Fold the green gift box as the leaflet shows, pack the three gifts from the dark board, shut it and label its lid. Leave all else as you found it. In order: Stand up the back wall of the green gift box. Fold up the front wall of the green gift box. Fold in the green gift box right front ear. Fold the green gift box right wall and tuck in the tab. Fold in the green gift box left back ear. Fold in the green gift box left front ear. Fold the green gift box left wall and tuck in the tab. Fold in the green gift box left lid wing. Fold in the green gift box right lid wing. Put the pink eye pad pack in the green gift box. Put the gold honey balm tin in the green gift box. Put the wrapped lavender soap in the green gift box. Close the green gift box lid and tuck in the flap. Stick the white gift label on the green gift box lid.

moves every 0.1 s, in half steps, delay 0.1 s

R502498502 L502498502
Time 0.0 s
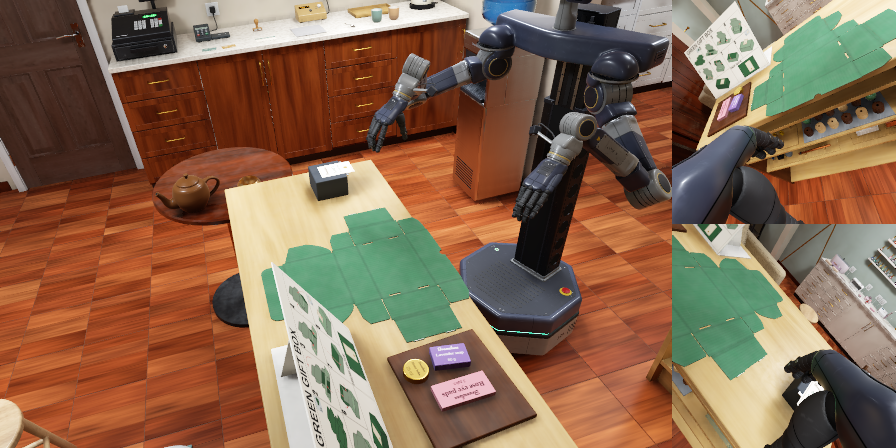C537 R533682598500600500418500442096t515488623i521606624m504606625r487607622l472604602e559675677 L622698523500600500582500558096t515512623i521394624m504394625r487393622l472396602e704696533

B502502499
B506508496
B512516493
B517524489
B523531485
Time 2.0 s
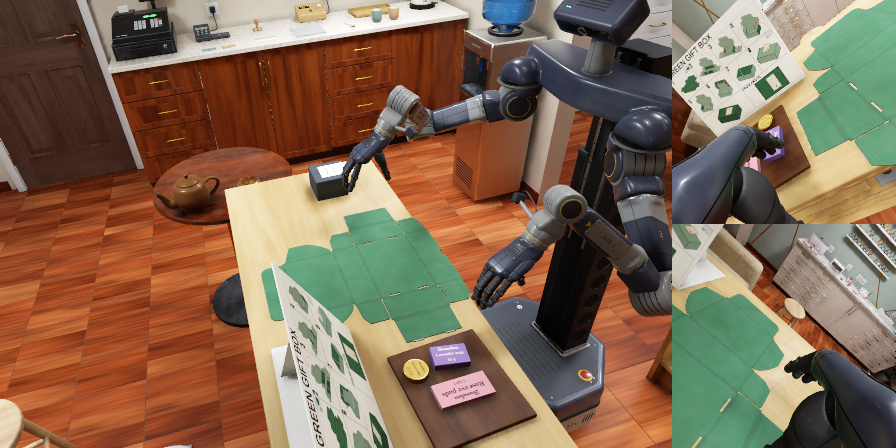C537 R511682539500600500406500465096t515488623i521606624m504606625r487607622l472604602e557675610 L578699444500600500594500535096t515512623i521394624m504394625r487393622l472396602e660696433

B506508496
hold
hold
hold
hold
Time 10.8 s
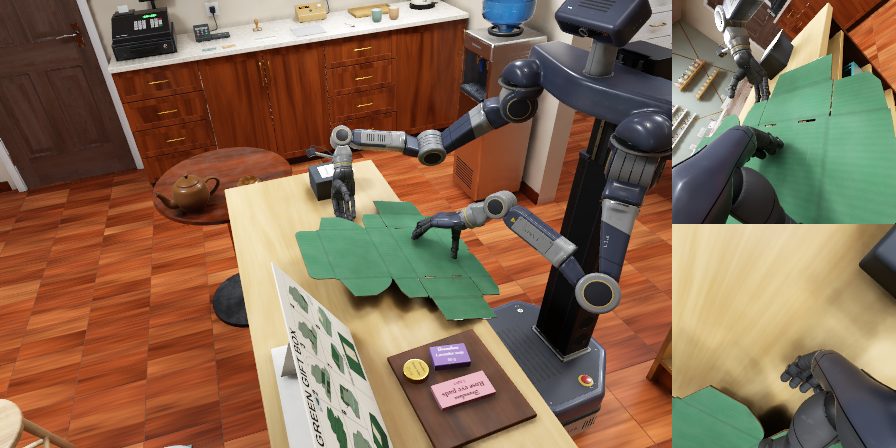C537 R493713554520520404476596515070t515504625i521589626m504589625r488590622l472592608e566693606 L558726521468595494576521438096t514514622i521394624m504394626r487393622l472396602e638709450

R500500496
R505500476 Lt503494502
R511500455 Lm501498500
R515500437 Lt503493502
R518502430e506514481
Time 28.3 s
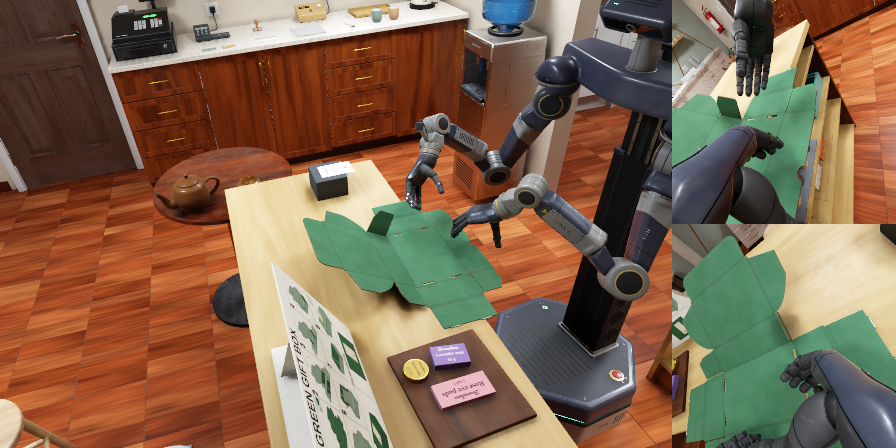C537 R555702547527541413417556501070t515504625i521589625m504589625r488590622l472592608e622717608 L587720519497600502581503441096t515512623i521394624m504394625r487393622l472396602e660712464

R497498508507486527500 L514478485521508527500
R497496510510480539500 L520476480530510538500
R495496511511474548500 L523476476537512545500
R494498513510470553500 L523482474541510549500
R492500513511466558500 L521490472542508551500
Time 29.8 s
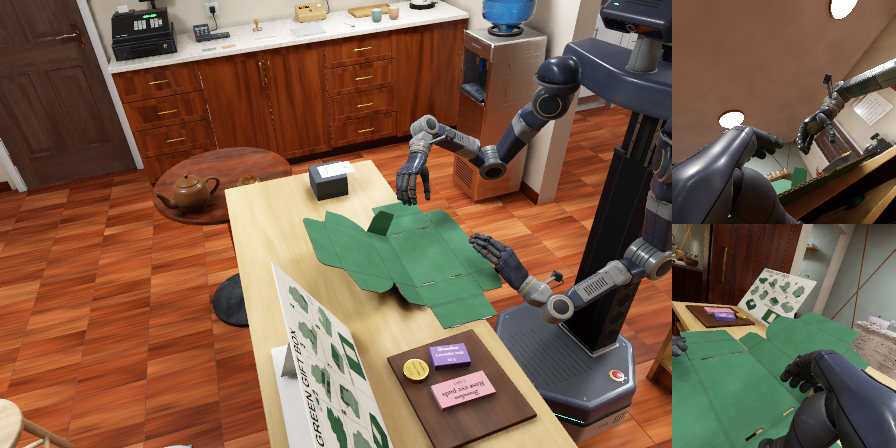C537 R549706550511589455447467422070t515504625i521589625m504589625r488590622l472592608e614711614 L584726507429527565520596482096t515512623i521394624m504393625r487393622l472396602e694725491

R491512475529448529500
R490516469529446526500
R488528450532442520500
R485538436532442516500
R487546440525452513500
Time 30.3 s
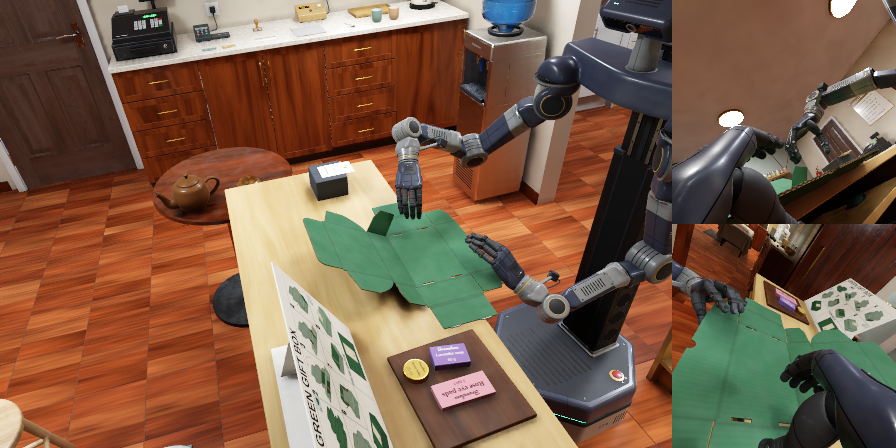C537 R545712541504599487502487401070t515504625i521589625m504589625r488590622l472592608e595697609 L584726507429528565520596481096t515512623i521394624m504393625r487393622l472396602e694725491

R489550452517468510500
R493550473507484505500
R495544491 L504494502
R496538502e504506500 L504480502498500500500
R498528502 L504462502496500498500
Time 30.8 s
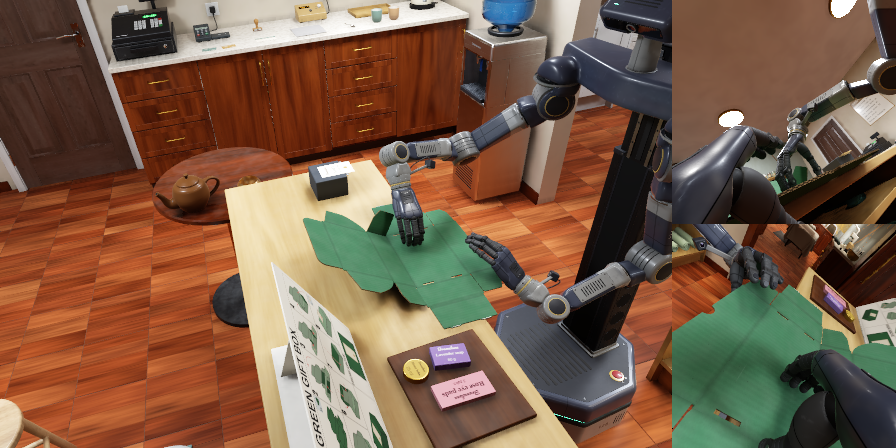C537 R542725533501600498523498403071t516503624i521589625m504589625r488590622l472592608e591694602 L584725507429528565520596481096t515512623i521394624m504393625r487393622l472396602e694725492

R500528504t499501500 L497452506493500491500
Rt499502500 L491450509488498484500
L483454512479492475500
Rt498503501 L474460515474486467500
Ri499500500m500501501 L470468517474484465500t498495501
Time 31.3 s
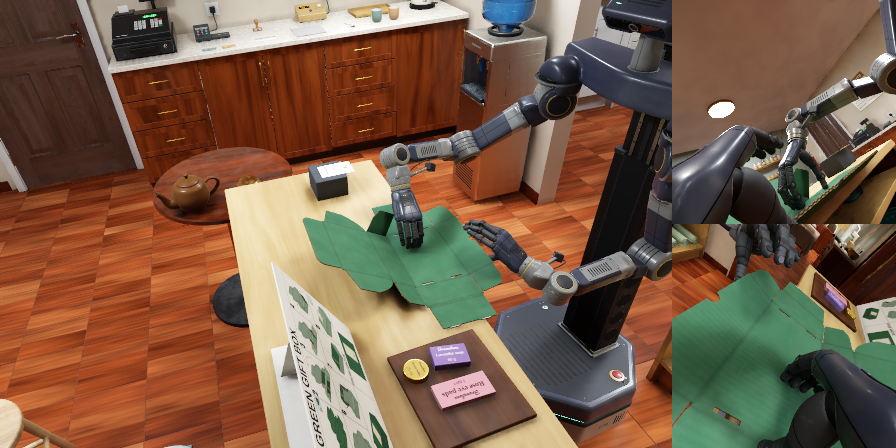C537 R542725533500600498523499403071t516503624i521589625m504589625r488590622l472592608e591693602 L582714509432546557535589470096t517516622i521394624m504393625r487393622l472396602e695725493

L466478512474482465500t497494502
R500528504500500498500t497503500 L465486510476482465500t497493502
Rt497504500m500501501 L465490510478480465500t497492502e452486408
L463496508478480465500t497491503e434476408
L461500506480480463500
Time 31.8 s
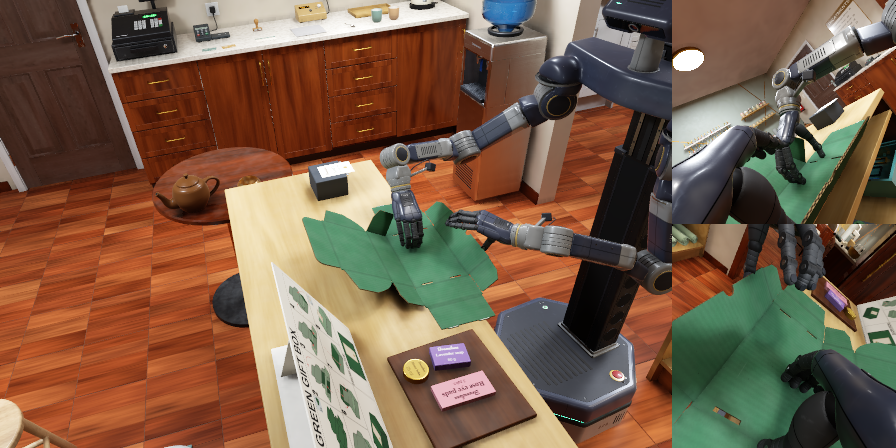C537 R542725533499600499523499403071t516503624i521589625m504589625r488590622l472592608e591693602 L575710511446578532567563460096t516515622i521394624m504393625r487393622l472396602e683722473

R502526504t496505500 L461504504482478462500t498491503
Rm500502501 L460508499484478462500
L460508493486476464500t499490503
Rt495505500i501500500 L459508489488472464500
Rt495506500 L454502483492474469500t500490503
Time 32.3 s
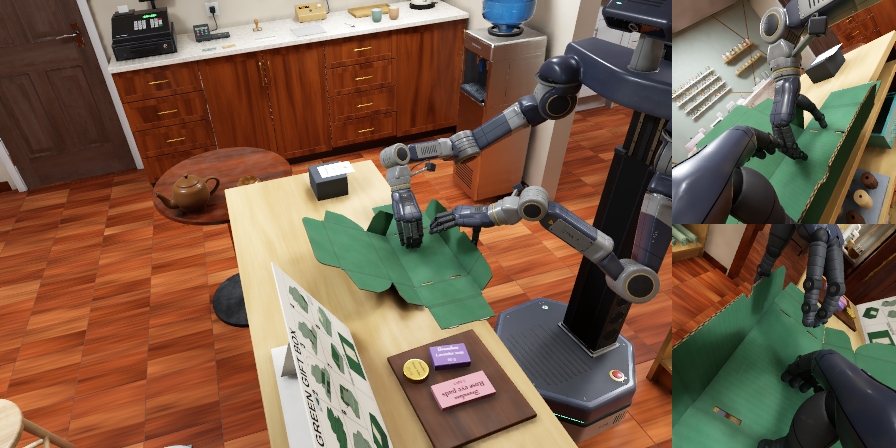C537 R542725533499600499523499403071t516503624i520589625m504589625r488590622l472592608e591693602 L566711511471595510590531469096t514513623i521394624m504393625r487393622l472396602e657710462

L448496480495476477500
R502526504 L448500478498480484500
L448508478499484490500
Rt494506501m500501502 L450518478498488496500t500495501
L454524481
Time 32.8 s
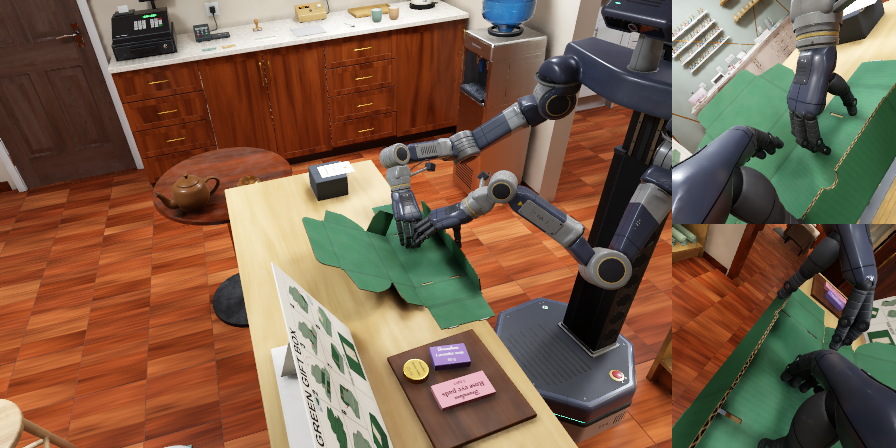C537 R542725533499600499523499403071t516504624i521590625m504590625r488590622l472592608e591693602 L553711506486599502598514487096t515511624i521394624m504393625r487393622l472396602e643701464

L463526486500498500500
Rt494506500m501501501 L473526491
L485518494t497494502
Rt498505500i500497500m501499500 L496510498
Rt499509500i499494500m501497500 L508500501t495489503
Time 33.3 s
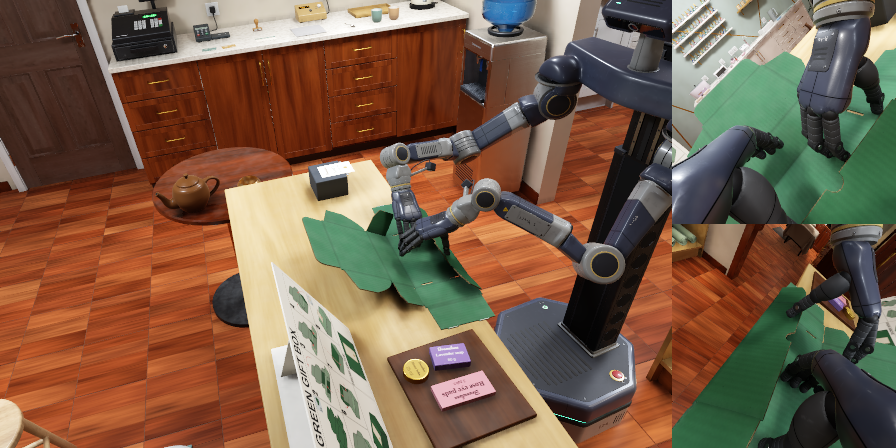C537 R542725533499600499522499403070t516504625i521589625m503590626r488590622l472592608e591693602 L546715504486599502598514489096t518516622i521394624m504393625r487393622l472396602e641700465

Rt500513500i499493501m501495500 L520488504t495488503
Rt499511500i500497500m500496500 L537480510500504502500
Rt499508500i500499500m500497500 L552480518500510502500e524514487
Rt499506500i500500499m500499500 L560488521500514504500
Rt498505500i500501500 L558500523502514504500t499498500
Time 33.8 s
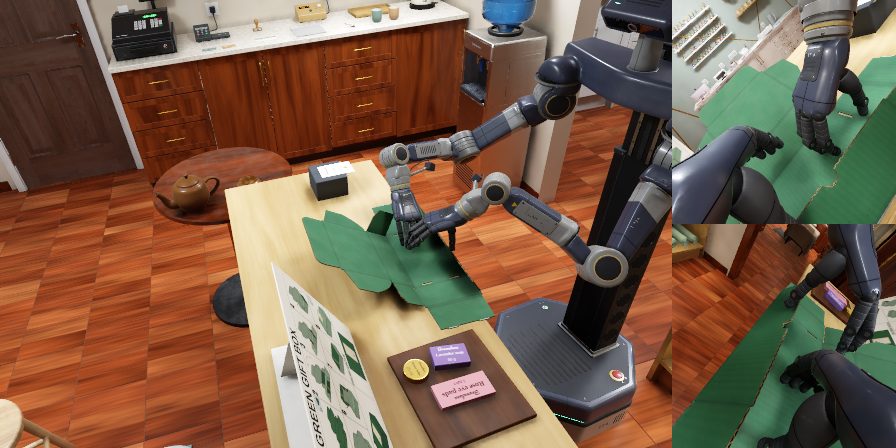C537 R542725533500600499523499403068t517504624i521586625m504588625r488590622l472592608e591693602 L554711506485599502598515486096t513507624i521394624m504393625r487393622l472396602e644702463

Rt498504500 L546518521500512498500t500499500
Rm500501501 L532528518499510494500t501501499
Rt498503500i500502500 L517520510t502502499
L506508503t502504499
Rt498502500 L502502500500500498500t501505499
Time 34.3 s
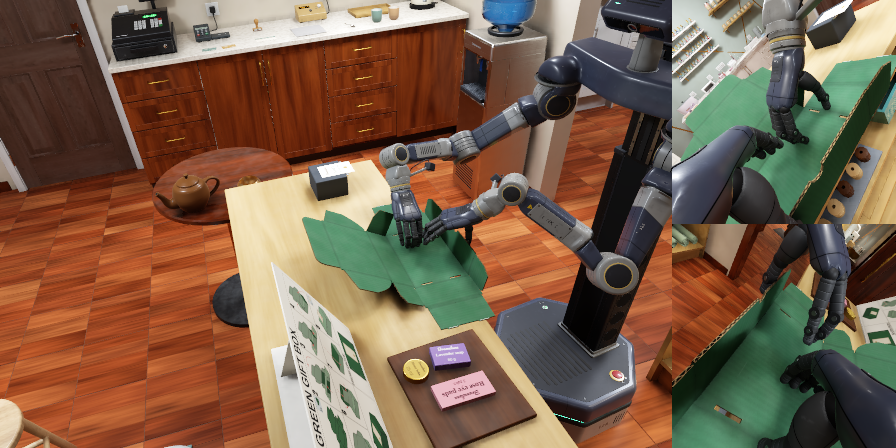C537 R542725533500600499523499403068t517504624i521586625m504588625r488590622l472592608e591693602 L564714510485599503596515477096t514506624i521394624m504393625r487393622l472396602e651707463

Lt501505499
Lt500503500
Lt500502500
hold
L498502500
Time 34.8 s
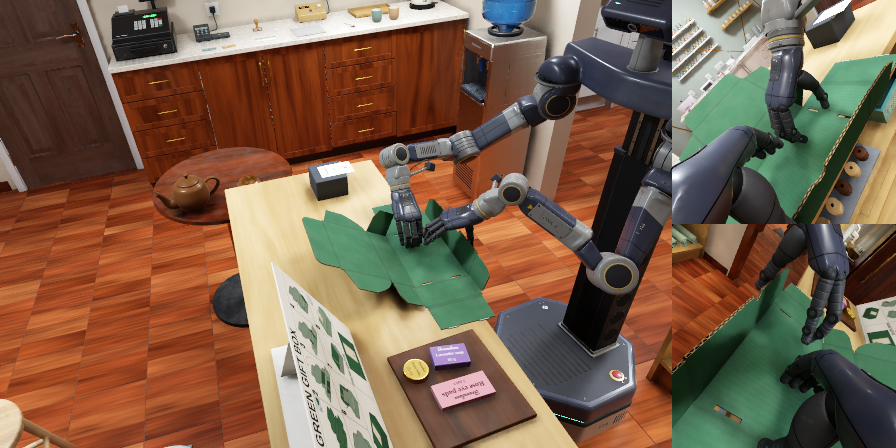C537 R542725533500600499523499403068t517504624i521586625m504588625r488590622l472592608e591693602 L564714510486599503596514477096t515513623i521394624m504393625r487393622l472396602e651707463

hold
Ri500503500 Lt500498501
L498502500
hold
hold
L492516499499498492500
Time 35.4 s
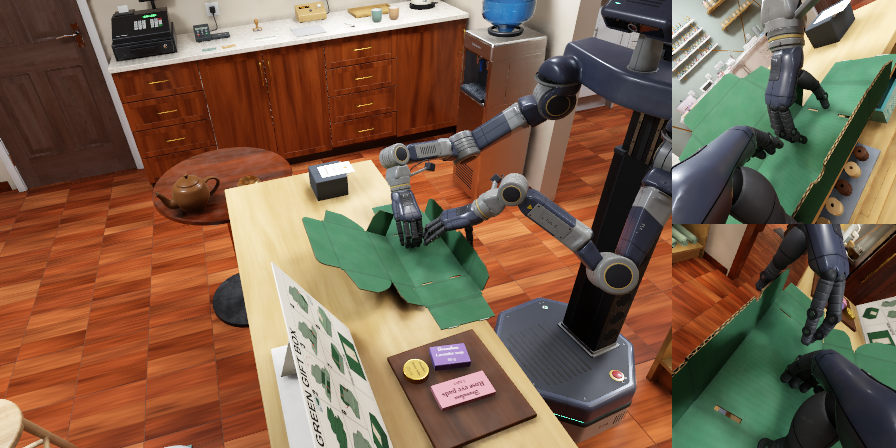C537 R542725533499600499523499403069t517504624i521588625m504588625r488590622l472592608e591693602 L564714510486599503596514477096t515512623i521394624m504393625r487393622l472396602e651707463

L488534501498496486500
L490544503496498483500
L496548504496500485500t500499500
L498544504499500490500
L500536502
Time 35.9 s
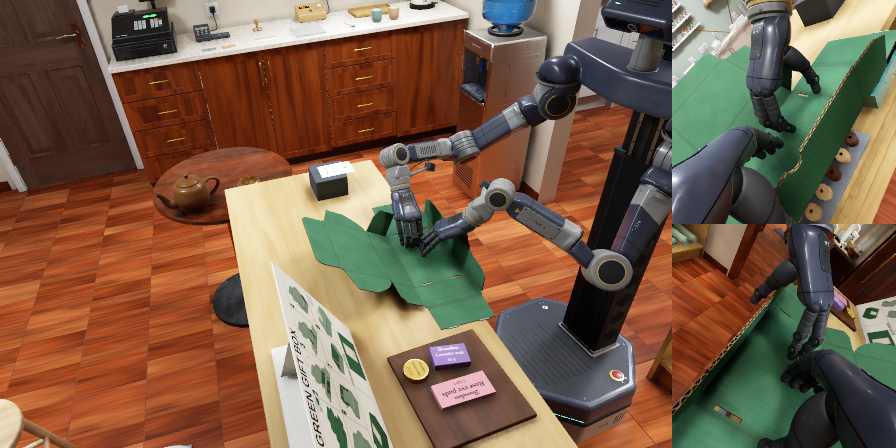C537 R542725533499600499523499403069t517504624i521588625m504588625r488590622l472592608e591693602 L563724511498600500598502478096t515512623i521394624m504393625r487393622l472396602e648706465

L498526500500500498500
L500528498498500496500
hold
L500526498m500499502
hold
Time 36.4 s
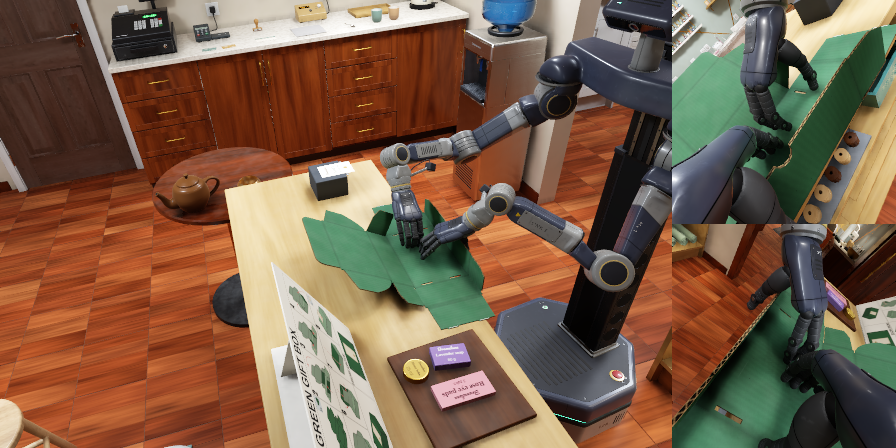C537 R542725533499600499523499403070t516504624i521589625m503588625r488590622l472592608e591693602 L563726511496600500597504478096t515512623i521394624m504394624r487393622l472396602e650707466

Lt500499500
hold
Lt500499500m499499503
Lt500498500
Lt500497500
hold
Lt500499500m499498501
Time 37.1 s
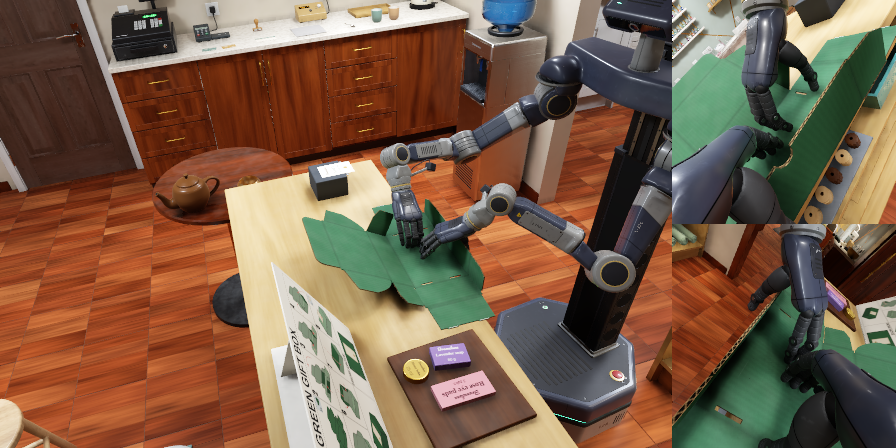C537 R542725533499600499523499403070t516504624i521589625m503588625r488590622l472592608e591693602 L563726511494600501597506478096t516508623i521394624m504395626r487393622l472396602e650708465

hold
Lm499497501
hold
hold
Lm499497501
hold
Lm499496501
hold
hold
hold
Lm499496500
hold
hold
Lm499496501
hold
hold
hold
Lm499495501
hold
hold
hold
Lm498495501
hold
hold
hold
hold
hold
hold
Lm499494500
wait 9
R503506506t499501501
R505484513t499499501i500503501m501503501r500502500l500502499 Lm499494500
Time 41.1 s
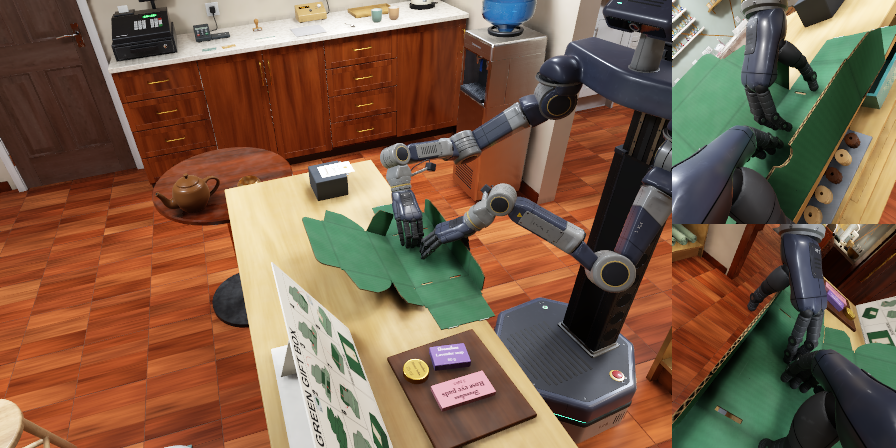C537 R542725533499600499523499403069t515504624i521589625m503588625r488590622l472592608e591694602 L563726511494600501597506478096t516508623i521394624m504394625r487393622l472396602e650708465

R506456519498502498500t500491501i500509501m501510501r500509501l500507497
R509430527498506500500t500485499i500511500m500515500r500512500l500511495
R512414550500510500500t500486498i500512498m500514499r500514499l500511495 Lm499500501
R512410574500514500500i500508498r500509499
R515436594500520498500e519496563 Lm500502501
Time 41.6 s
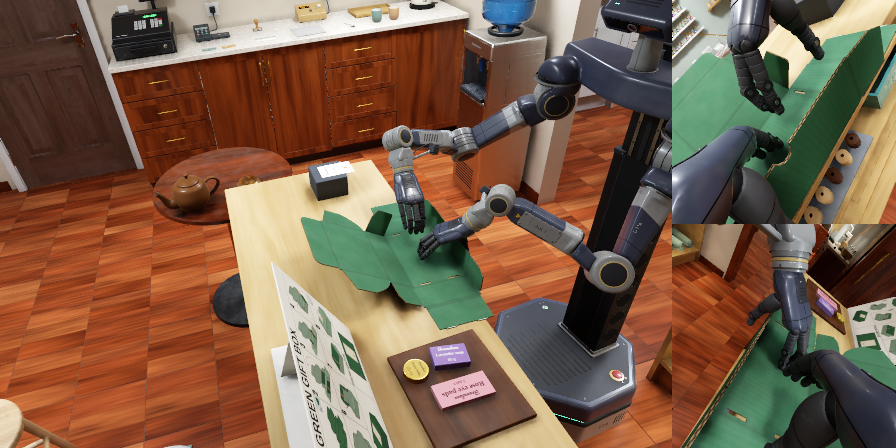C537 R544711540500600498519498402096t515491624i521601625m504603626r488602622l472602603e591692607 L562726511495600501597505478096t516508623i521394624m504389624r487393622l472396602e650708465

R526468608502524498500 Lm500503502
R543488614504528498500e556526573 Lm500504502
R560498608506530499500e572520591 Lm500505503
R590512593504530498500e597532586
R608526573500528498500e619554554 Lm500506503
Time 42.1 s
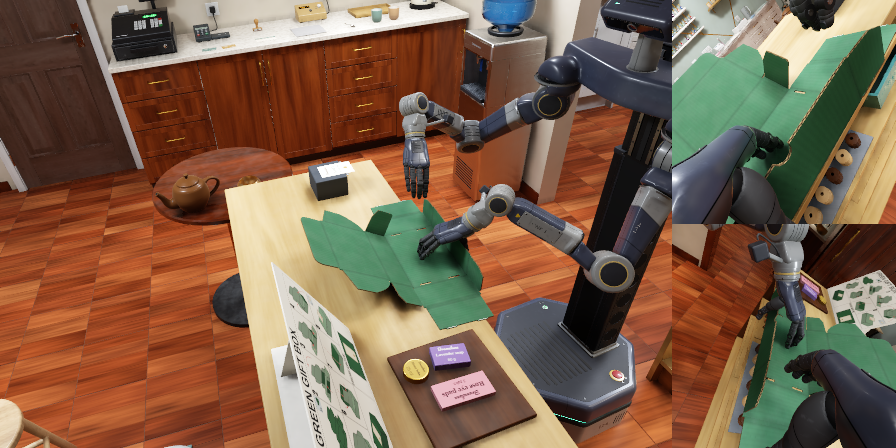C537 R557702571499600501492501400096t515488623i521606624m504606625r487607621l473604603e610698631 L562726511495600501597505478096t516508623i521394624m504389624r487393622l472396602e650708465

R582544540498522498500e606550526 Lm500507503
R541560513498516498500e580540507 Lm500508503
R512572499500510498500e558538489
R499570494500508500500 Lm500510503
R477548487500510500500
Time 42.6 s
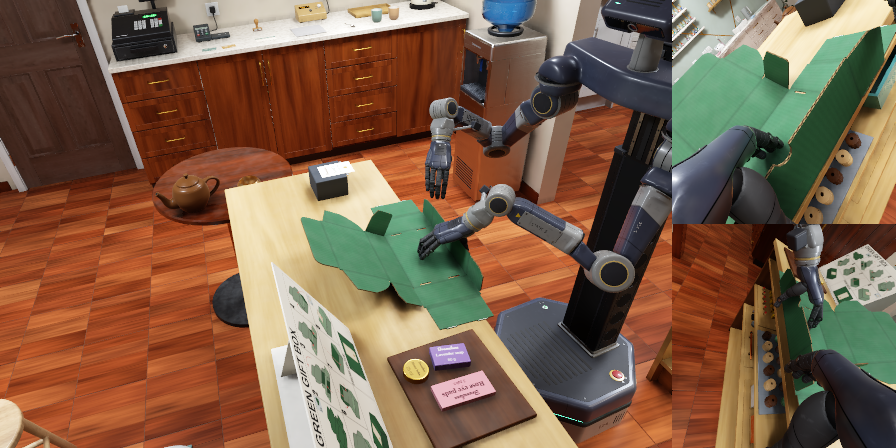C537 R572717578500600500476500403096t515488623i521606624m504606625r487607621l473604603e631710631 L562726511494600501597506478096t516508623i521394624m504390625r487393622l472396602e650708465

R458524479502514500500 Lm501510503
R449508474504516498500 Lm501511503
R449498470508516497500 Lm501512503
R456494463513514495500
R465492456513510495500 Lm500513503
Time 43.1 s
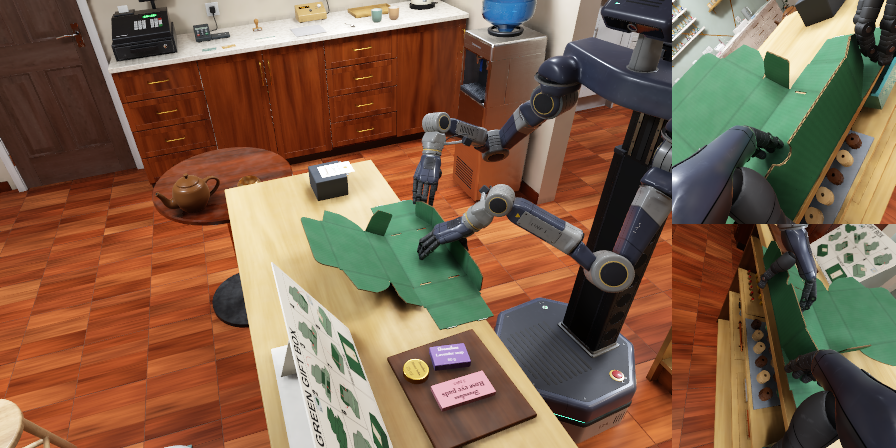C537 R560721572502600504463505407096t515488623i521606624m504606625r488606622l473604603e620706630 L562726511494600501597506478096t516508623i521394624m504391625r487393622l472396602e650708465

R480490449512506497500 Lt500501500
R492490445508502499500e451474484 Lt500503500m500513503
R504496444502500500500e472490483 Lt500504500m500513503
R512500445494500503500m500501500e495514473 Lm500514504
R522504448485496506500e519532474 Lt500501500
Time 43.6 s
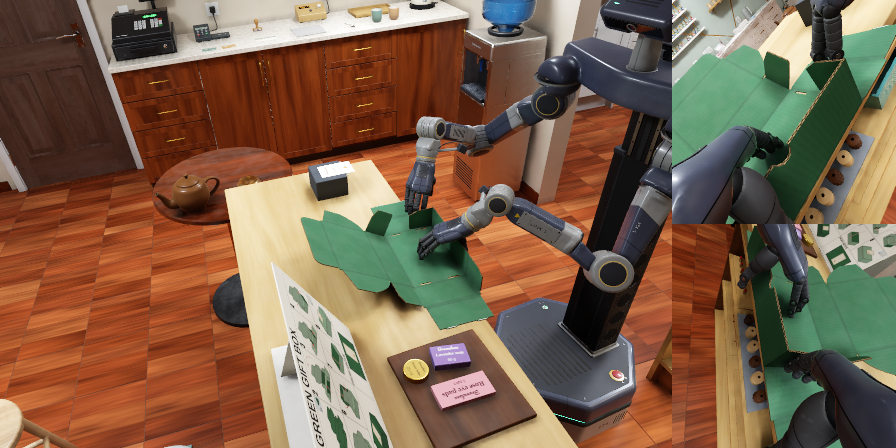C537 R557719559505599511460512409096t515488623i520604625m504606625r488607622l473604603e610703625 L562726511494600501597506478096t515512623i521394624m504391624r487393622l472396602e650708465

R526506453481492508500 Lm500515504
R526506463483490506500i501502499
R525506477487490505500 Lt499500500
R515504490494494503500 Lm501516503
Ri503501500 Lt499499500
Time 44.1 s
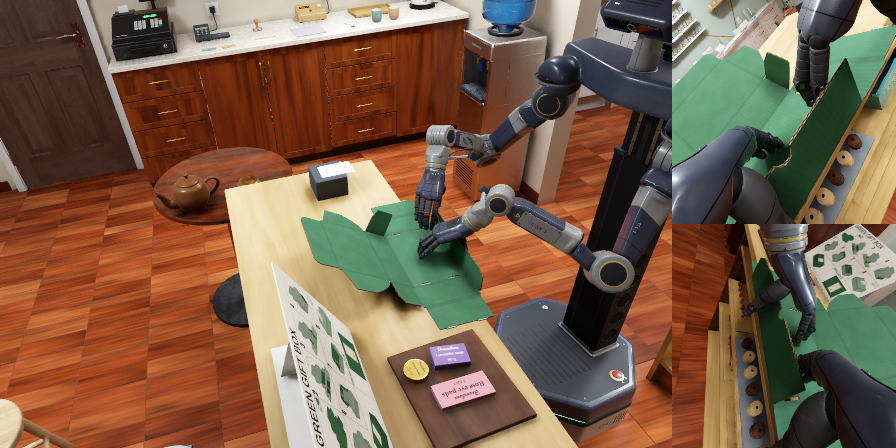C537 R561720549499600498465498406096t515488623i519606624m504607625r488607622l473604603e616709621 L562726511494600501597506478096t516513623i521394624m503391625r487393622l472396602e650708466

R506502497i503500500 Lt500497500m501516502
Ri504499500 Lt500496501m501517502
Ri504498501 Lt500496501
Ri504495502 Lt500496501
Ri503493503 Lt500495501m501517502
Lt500495501
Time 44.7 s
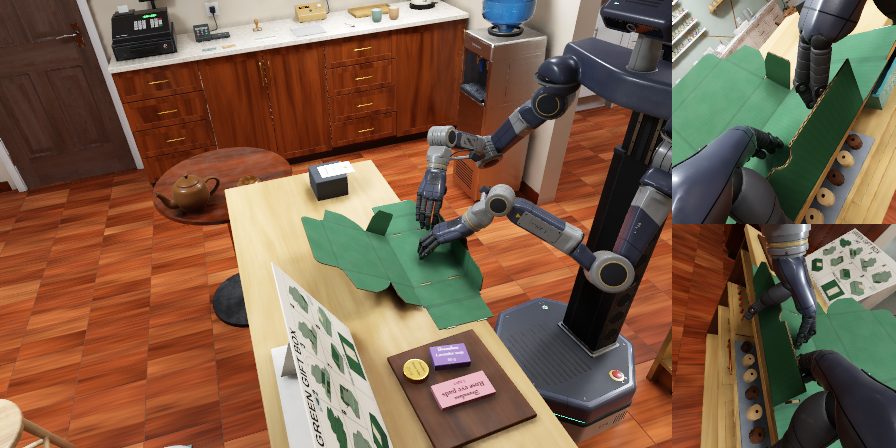C537 R562720548499600496465496407096t515488623i520605624m504607625r488607622l473604603e617709621 L562726511494600501597506478096t516509623i521394624m504392625r487393622l472396602e650708465

Ri503493502 Lt499498500m501518502
Ri503492502 L506524499
Lt499500500
Ri503494502 Lm500519502
Ri503494502
Ri503493502
Lm500520502
hold
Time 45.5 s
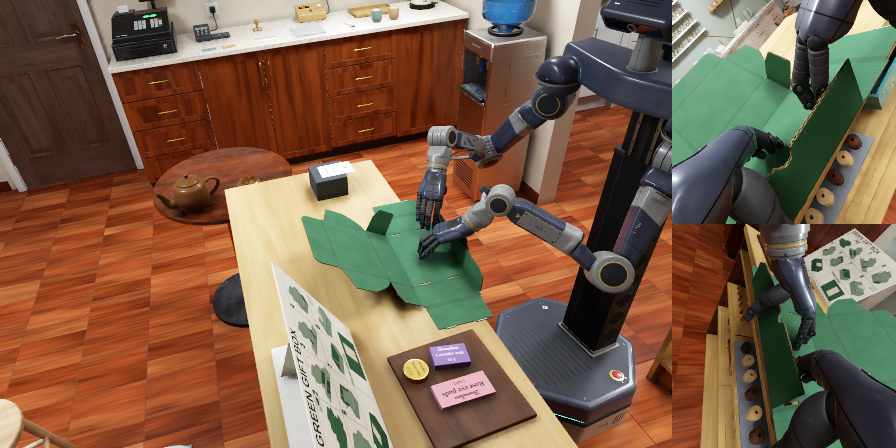C537 R562720548499600496465496407096t515488623i521597626m504607625r488607622l473604603e616709621 L562726511494600501597506478096t516509623i521394624m504393625r487393622l472396602e650708466

Ri502493501 Lm501520502
hold
Ri502493502 Lm501520502
Ri502493502
hold
Ri502494501
Lm500520503
Ri501496501 Lt499499500
hold
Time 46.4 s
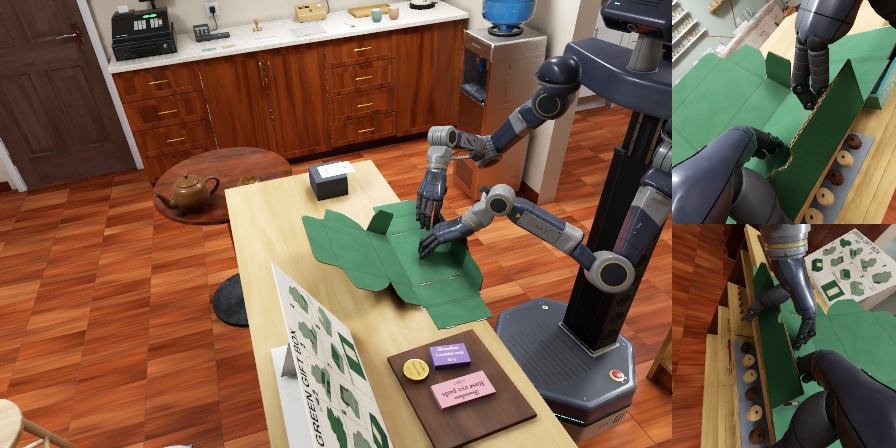C537 R562720548499600496465496407096t515488623i521597626m504607625r488607622l473604603e616709621 L562726511493600501597507478096t516509623i521394624m504394625r487393622l472396602e650708466

Ri501496501
hold
Ri502495501
hold
R499504508504500500500
R486500520513506495500
R473496539519510494500 Lm500519502
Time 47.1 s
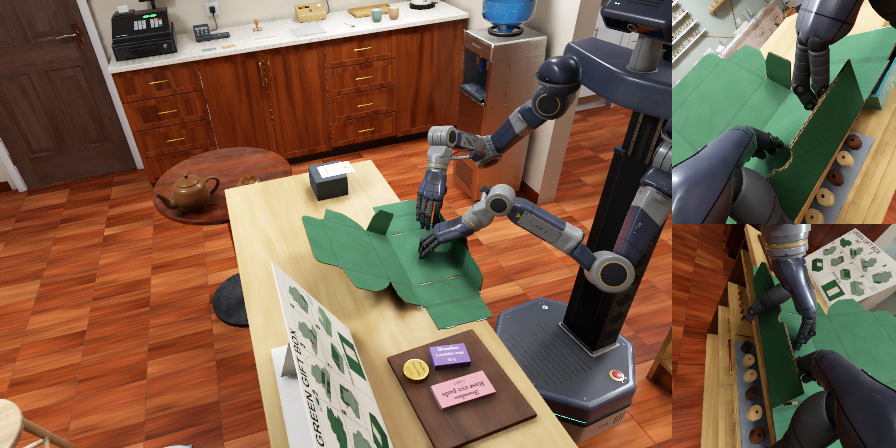C537 R562720549500600498464498407096t515488623i521596626m504607625r488607622l473604603e614708622 L562726511493600501597507478096t515509623i521394624m504394625r487393622l472396602e650708466

R469494563521506492500i501498500
R475494576515502494500i500501500
R488498573498502502500i499510498 Lm500517502
R501496561477504507500i499512497e564528523 Lm500516502
R507484543456508513500i499510497
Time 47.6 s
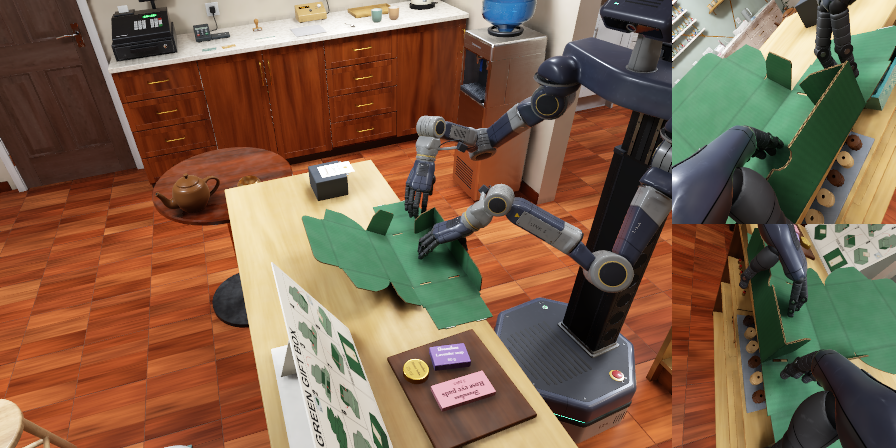C537 R556719567503600505459506409096t515488623i522598626m504607625r488607622l473604603e618707627 L561726511494600501597506478096t515509623i521394624m504396625r487393622l472396602e650708465

R507474529440512515500 Lm499515502
R505476523432514510500 Lm499515503
R501490524429512504500
R497512526430510498500 Lt501499500m500514503
R495534528430508494500
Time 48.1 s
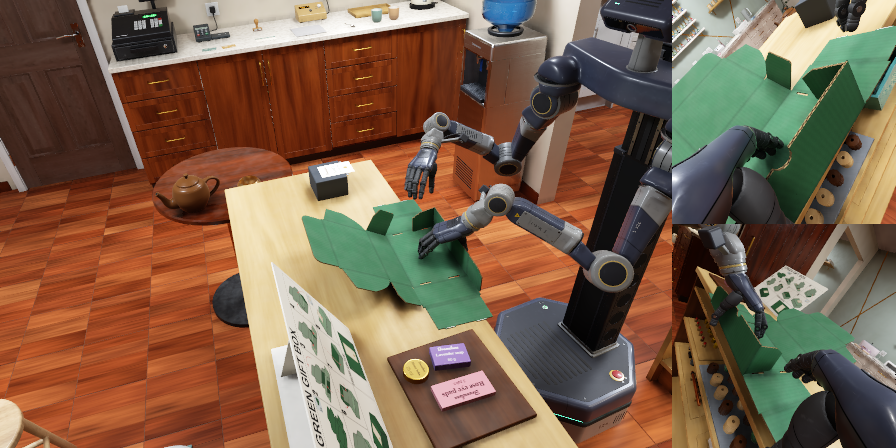C537 R557714573492589455452456424096t515488623i521606624m504607625r488607622l473604603e637718619 L562726511494600501597506478096t515509623i521394624m504395625r487393622l472396602e650708465

R493550529435504490500
R485556524443502491500
R470552513459500493500 Lm500514502
R456540501474498495500
R443520489486500498500e448478530 Lm499513502
